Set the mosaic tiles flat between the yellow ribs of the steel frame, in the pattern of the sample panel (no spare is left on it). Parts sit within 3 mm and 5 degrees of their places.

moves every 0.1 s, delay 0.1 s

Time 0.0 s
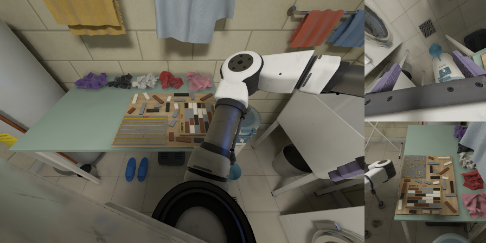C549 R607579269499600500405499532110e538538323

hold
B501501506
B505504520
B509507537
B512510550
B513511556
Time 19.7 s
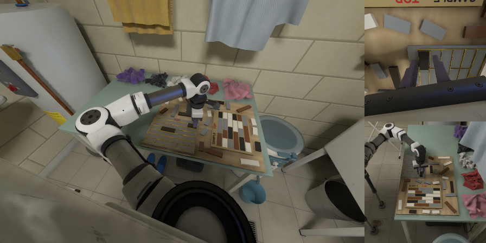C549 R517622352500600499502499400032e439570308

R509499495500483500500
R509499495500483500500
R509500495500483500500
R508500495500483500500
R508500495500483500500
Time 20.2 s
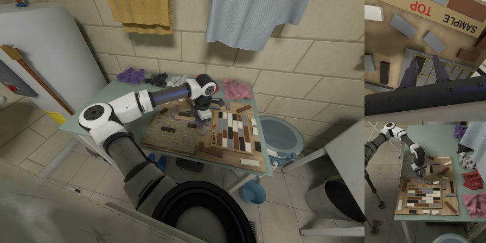C549 R522622349500600499537500407032e441567310

R509500496500483500500
R509501496500483500500
R509502495500483499500
R508503495500483499500
R508503495500483500500
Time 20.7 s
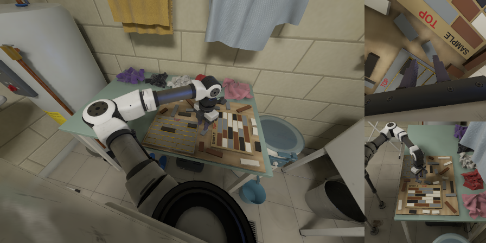C549 R527622347500600499565499424032e443566312

R507504496500484500500
R506504497500486500500
R503503499500492500500
hold
hold
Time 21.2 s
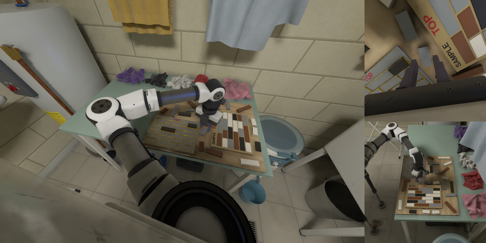C549 R529624345500600499579500438032e445565314

hold
R500508499
R500516499
R500515499
R500509500
hold
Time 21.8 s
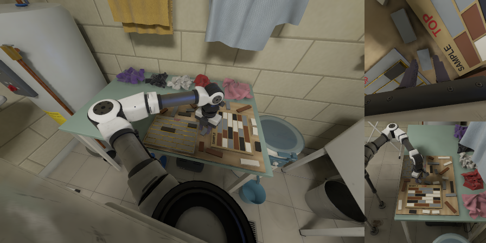C549 R529629345500600499579500438032e445567314

hold
R500500500
Re499505500
hold
hold
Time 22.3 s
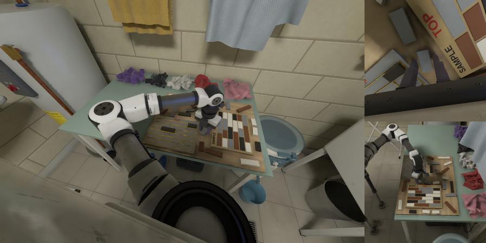C549 R529630345500600499579499438032e445569314

R500500500500500500468
hold
hold
hold
hold
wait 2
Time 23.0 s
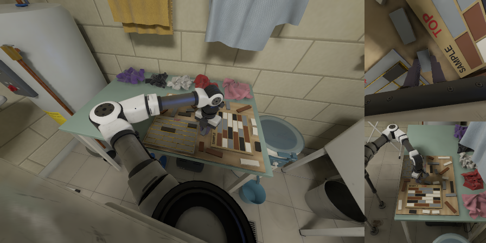C549 R529630345500600499579499438022e445569314

hold
R500490500
R498480500500501500500
R489480501500507500500
R479486502500514500500
R470491503500517500500
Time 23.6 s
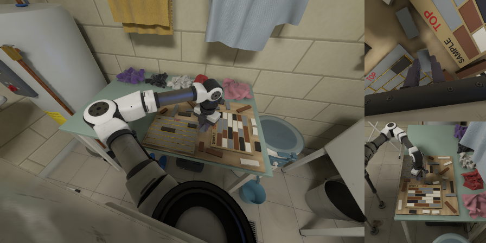C549 R525622345500600500571499430022e441566310

R462493504500519501500
R459495504500519501500
R459497504500519500500
R459498504500520500500
R459499504500520500500
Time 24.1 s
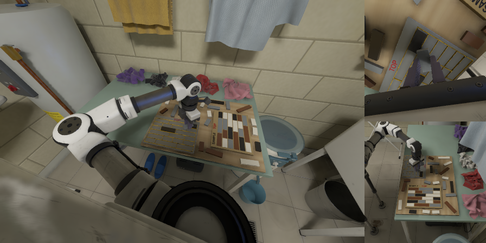C549 R503620348501600500542500409022e429568296

R459499504500519501500
R459500505500519501500
R460501505500519500500e489509478
R460502504499520500500
R459503504500520500500
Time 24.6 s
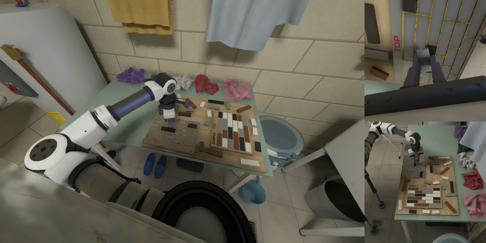C549 R481620350501600499506499400022e422572282

R460504504500519500500
R466505503500518501500
R474506502500516501500
R486504501500510500500
hold
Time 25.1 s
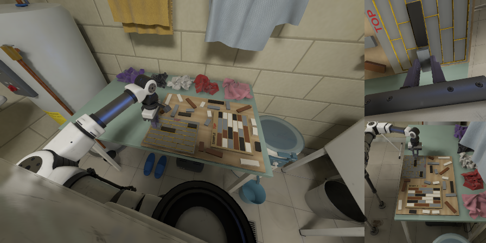C549 R465623351501600499477499403022e419574275

hold
hold
hold
R500505501
R500511501
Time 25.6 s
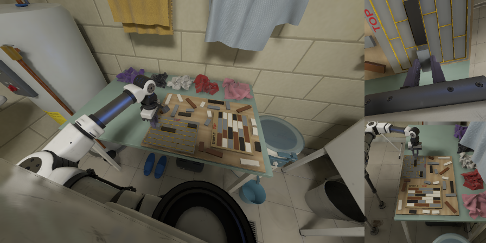C549 R465623352501600499476499403022e419574275

R500512500
R500509500
R500506500
R500504500500500501510
hold
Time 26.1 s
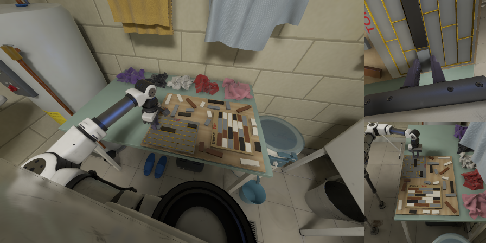C549 R465628352501600499476499403022e419577275

R500500500500500500500
hold
hold
hold
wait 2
R500492500
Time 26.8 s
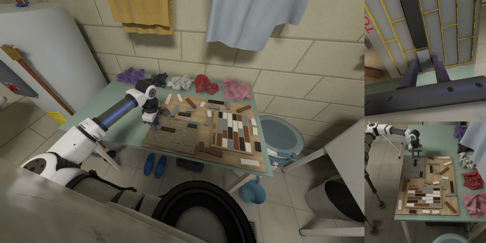C549 R465628352501600499476499403032e419577275

R500485501500499500500
R501486505500493500500
R503490511500487500500
R504493516500484500500
R504494520500482500500
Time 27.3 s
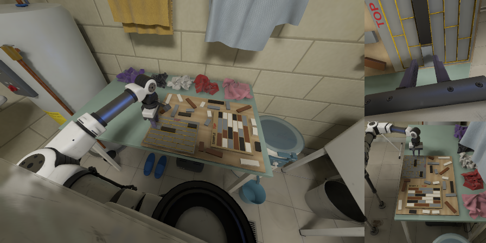C549 R466623354501600499486499401032e420573277

R504495521500482500500
R504497521500482500500
R504498521501482500500
R505499522501482500500
R505500522500482501500e510501519
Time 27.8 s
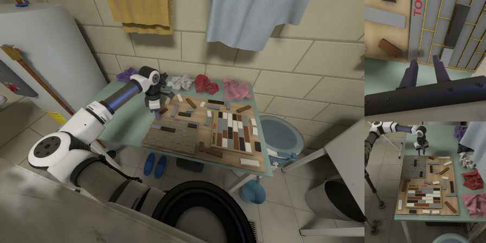C549 R468620365501600499520499402032e424571287

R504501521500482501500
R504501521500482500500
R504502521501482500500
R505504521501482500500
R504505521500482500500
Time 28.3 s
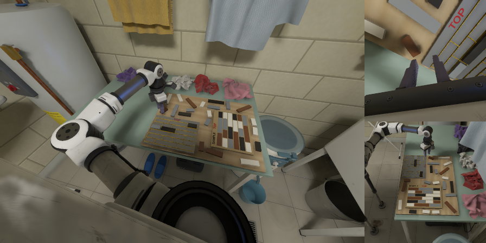C549 R470621378500600499555499417032e431570299

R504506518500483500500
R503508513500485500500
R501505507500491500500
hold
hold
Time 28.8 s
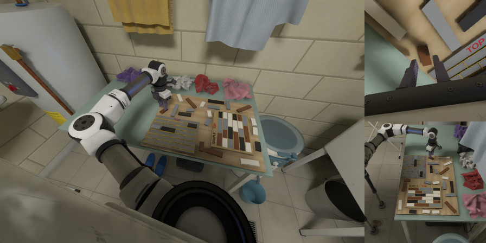C549 R472624385501600498574498433032e435571304

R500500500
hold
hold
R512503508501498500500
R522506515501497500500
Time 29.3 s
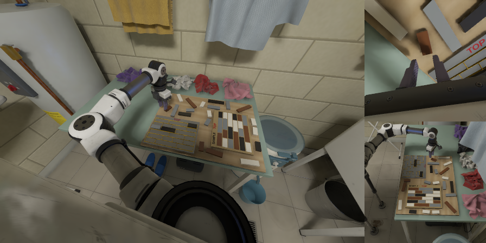C549 R472624386501600499575499433032e436571305

R517508512500498500500
R505508504
R499509500
R500509500
R500507500
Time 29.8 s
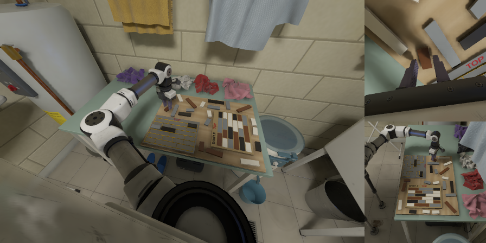C549 R478629389501600499576499435032e439574309

R500503500
R500501500
hold
hold
hold
R500500500500500500468
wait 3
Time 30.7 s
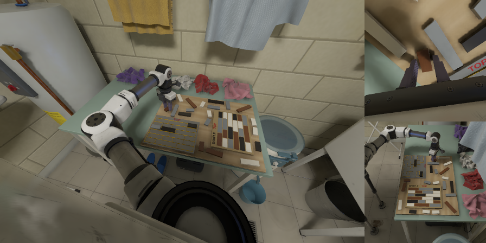C549 R478630389501600499576499435032e439574309

hold
hold
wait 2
R500489500
R501479498500501500500
R505479490500507500500
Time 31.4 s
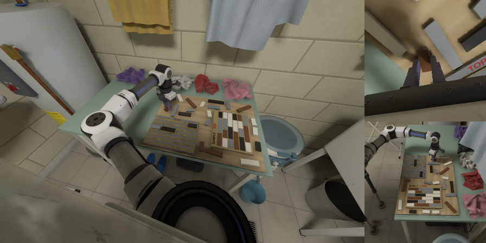C549 R478628389501600499576499435022e439573309

R509486480500513500500
R514490470500517500500
R518493463499518500500
R519495461499519500500
R519497461499519500500
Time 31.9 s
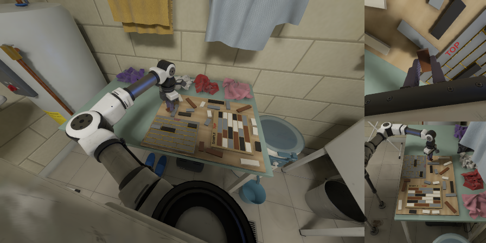C549 R484620377500600500559499419022e434569303

R519498460499519500500e489504485
R519499460499519500500
R519501461499519500500
R519502461499518499500
R519502460500518499500
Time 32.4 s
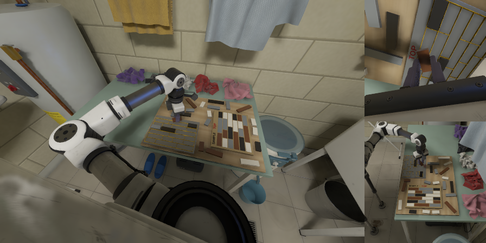C549 R494619356500600499526500403022e429570295

R519502460500519500500
R519503461499519500500
R518505462499519500500
R516506467499518499500
R512506475499515499500
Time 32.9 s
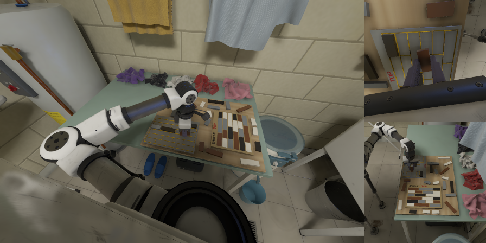C549 R505621332500600500487500401022e426572290

R507503487499509500500
R502501496
hold
hold
R500505500
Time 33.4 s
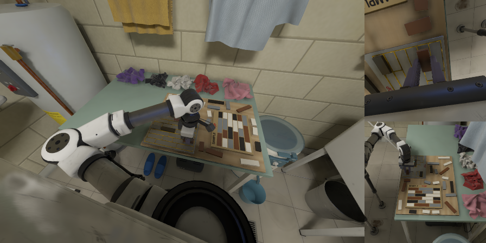C549 R507622328500600499476499403022e426573290

R500511500
R500512500
R500509500
R500506500
R500504500500500500510
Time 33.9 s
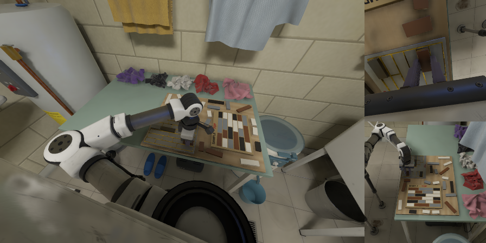C549 R507627327500600499476499403022e426575290

hold
hold
hold
hold
hold
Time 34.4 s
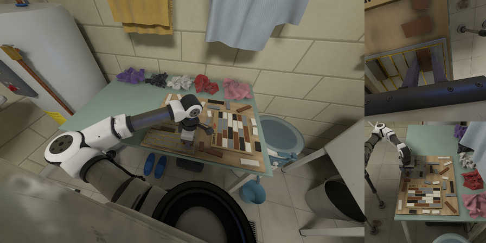C549 R507628327500600499476499403032e426576290

hold
hold
R500492500
R500485502500499500500
R497487509500493500500e501496502
R494492518500487500500
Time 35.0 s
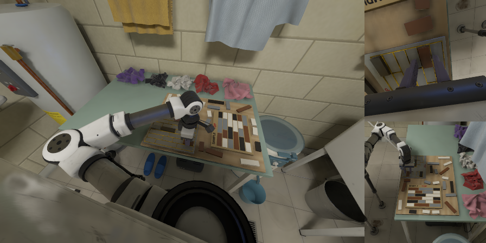C549 R507624329500600499481499402032e426574291

R491495526500484500500
R488496532501483500500
R487497535501482500500
R488497535500482500500
R488497535500482500500
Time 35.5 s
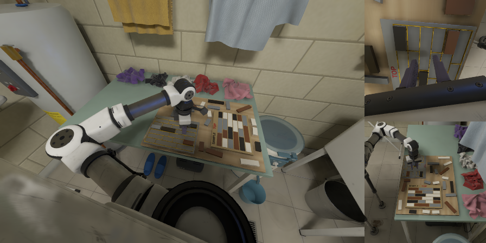C549 R501622344501600499510499400032e427572293

R488498535501482501500
R487498535501483501500
R487499535501483500500
R488499535501482500500
R488499535500482500500
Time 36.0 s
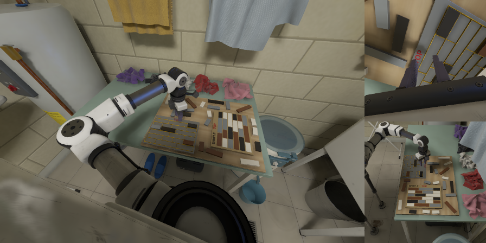C549 R494621365500600499546499411032e433570300

R488499535500482500500
R488500534501482500500
R488500534501482501500
R488501535501482501500
R488501535501483500500
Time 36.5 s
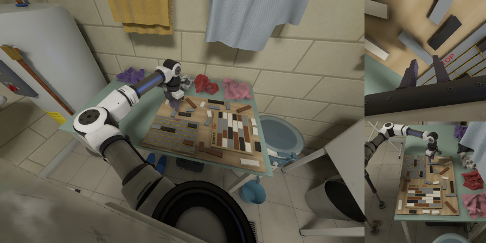C549 R488621383500600499571499429032e438569307

R487501535500483500500
R487502535500482500500
R488503535501482500500
R488503535501482500500
R488504534501482500500
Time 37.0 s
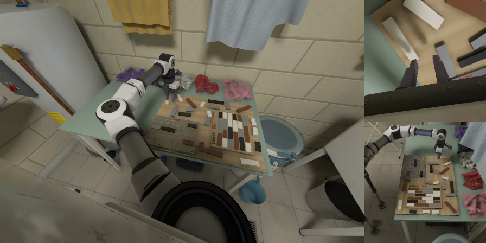C549 R481622401501600498590499457032e448569317

R490506529501483501500
R493506523501486501500
R496504513501492500500
hold
hold
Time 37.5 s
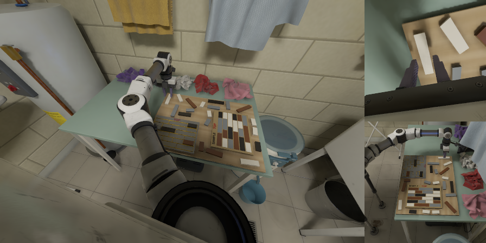C549 R477625413501600499598499480032e460570325

hold
R501509500
R501516500
R500516501
R500509501
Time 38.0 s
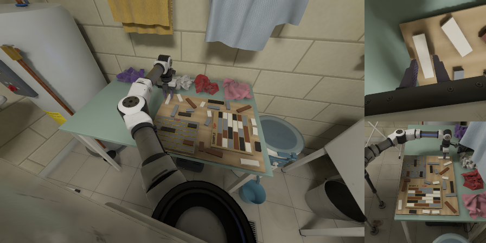C549 R477630413500600499598499480032e460572325

R500504500
hold
hold
hold
R500500500500500500468
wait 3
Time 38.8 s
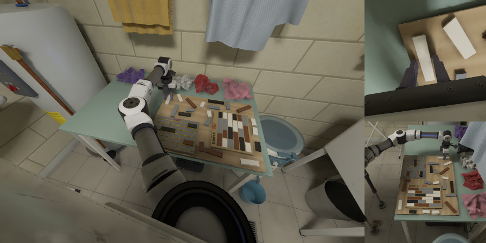C549 R477631413500600499598499480032e460573325

hold
hold
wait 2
R501489500
R501479498500501500500
R503480492500506500500
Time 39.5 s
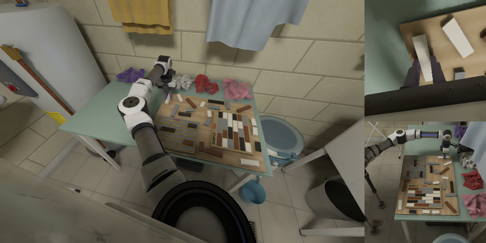C549 R478628413501600499598499479022e460572325

R505487485500512501500
R508491478499516500500e481499487
R510492473499518500500
R511495471500518500500
R511496471500518500500
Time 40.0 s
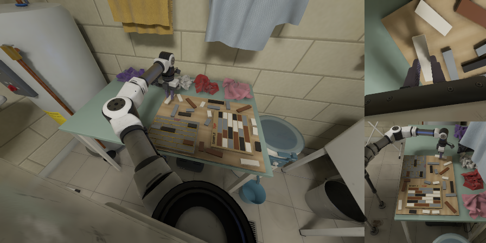C549 R481621403500600499589500455022e452569320

R511497471499518500500
R511498471499518500500
R511498471499518499500
R511499471499518499500
R511500471500518500500
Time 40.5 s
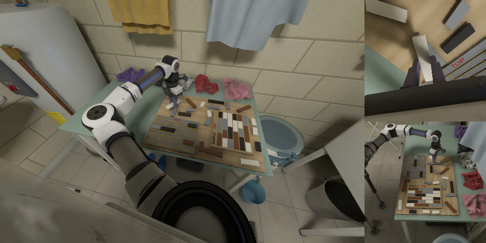C549 R487620387500600500569500427022e442569311

R511500471500518500500
R511500471499518500500
R511500471499518500500
R511501471499518500500
R511501471499517499500
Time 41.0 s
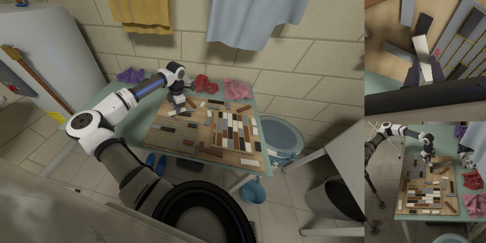C549 R494620369500600500537500407022e434569303

R511502471499517499500
R511502472500518500500
R511502472500518500500
R511502471499518500500
R511503471499518500500e495506493
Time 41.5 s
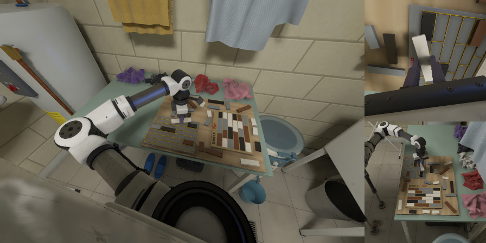C549 R500621353500600500504500400022e430570297

R511503472500517500500e496508494
R509504476500516500500
R507504482499515500500
R504503490499509499500
hold
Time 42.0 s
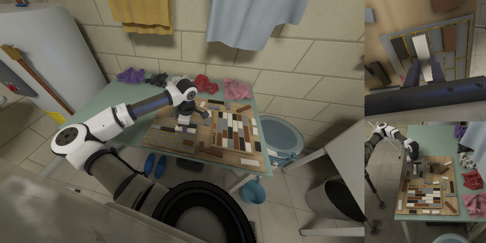C549 R504622342501600500476500403022e428574295

R500500500500500500500
hold
R500501500
R499505500
R499510500
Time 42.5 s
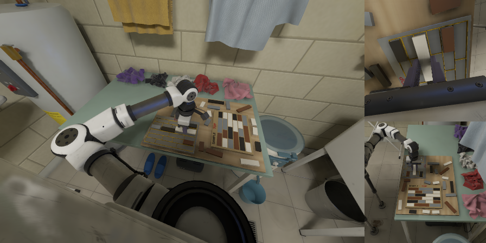C549 R504623342501600500476500403022e428574295

R500511500
R500510500
R500506500
R500503500500500500510
R500502500
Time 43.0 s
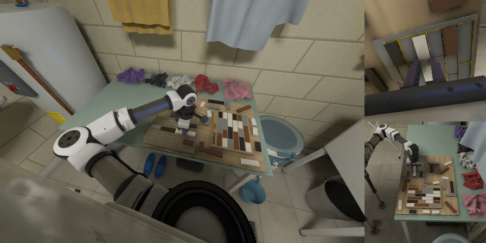C549 R504628342501600499476500403022e428576294

hold
hold
hold
hold
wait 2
R500492500
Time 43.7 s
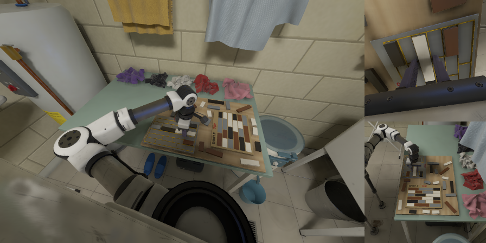C549 R504628342501600499476500403032e428576294

R501485501500499500500
R504486507500493500500
R507491515500487500500
R511494522500484500500
R513495526500482500500
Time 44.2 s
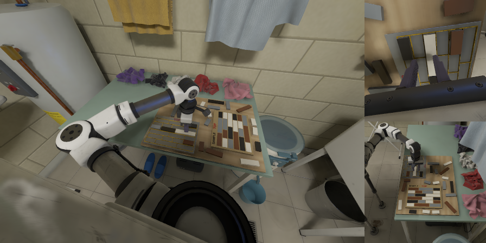C549 R507622348500600499493499400032e432572300

R514496528500482500500
R514497528500482500500
R514497528501482500500
R514498528501482500500
R515499529501481500500
